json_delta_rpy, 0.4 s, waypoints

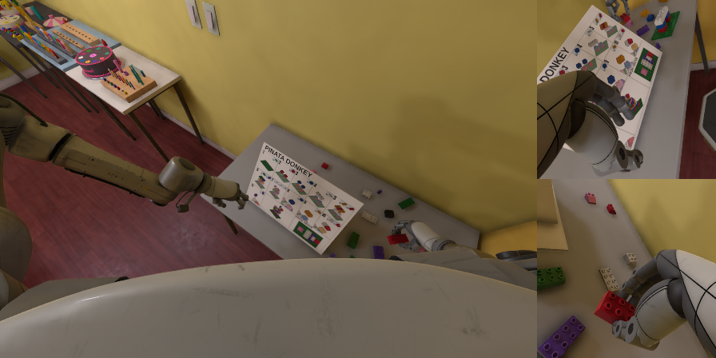R 249 -508 113, 0 -1 -100, 100 4 0, 25, tips 15 31 134, 26 73 135, 7 73 135, -11 47 60. L 394 108 198, 0 0 -100, 0 100 0, 42, tips 14 -22 134, 26 -80 135, 7 -80 135, -11 -43 71. Base. Camera 120 -7 851, 50 -3 -87, -7 -100 0

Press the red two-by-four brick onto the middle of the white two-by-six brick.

{"right": {"position": {"x": -64.2, "y": 78.7, "z": 10.0}, "rotation": {"roll": 0.1, "pitch": 0.0, "yaw": 25.7}, "grip": 0.10, "thumb": {"thumb_x": 2.5, "thumb_y": 35.0, "thumb_z": -15.0}, "index": {"index_x": -2.6, "index_y": -19.8, "index_z": -6.3}, "middle": {"middle_x": -0.7, "middle_y": -18.4, "middle_z": -8.1}, "ring": {"ring_x": 0.0, "ring_y": -0.6, "ring_z": 0.1}}, "left": {"position": {"x": -0.1, "y": 0.1, "z": 0.0}, "rotation": {"roll": 0.0, "pitch": -0.1, "yaw": 0.0}, "grip": 0.41, "thumb": {"thumb_x": -0.3, "thumb_y": 0.4, "thumb_z": 0.2}, "index": {"index_x": 0.0, "index_y": -0.4, "index_z": 0.0}, "middle": {"middle_x": -0.1, "middle_y": -0.3, "middle_z": -0.1}, "ring": {"ring_x": 0.0, "ring_y": 0.0, "ring_z": 0.1}}, "base": {"forward": -0.1, "left": 0.0, "turn_left": 0.0}}
